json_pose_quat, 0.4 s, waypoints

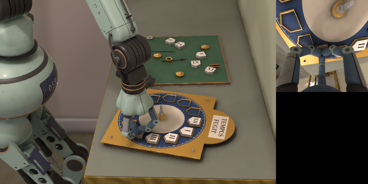R 414 -278 21, 0 0 -100, 64 -77 0, 2, tips 0 -9 128, 8 4 128, -8 4 128. Base. Camera 597 -1147 781, -16 80 -57, 99 16 -5
{"arm": {"position": [0.414, -0.278, 0.021], "rotation": [0.001, -0.940, -0.342, 0.000], "gripper": 0.002, "thumb": [0.000, -0.009, 0.128], "index": [0.008, 0.004, 0.128], "middle": [-0.008, 0.004, 0.128]}, "base": [0.000, 0.000, 0.000]}

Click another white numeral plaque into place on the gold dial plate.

{"arm": {"position": [0.416, -0.272, 0.047], "rotation": [0.003, -0.938, -0.346, 0.002], "gripper": 0.042, "thumb": [0.000, -0.029, 0.133], "index": [0.025, 0.015, 0.133], "middle": [-0.025, 0.014, 0.133]}}
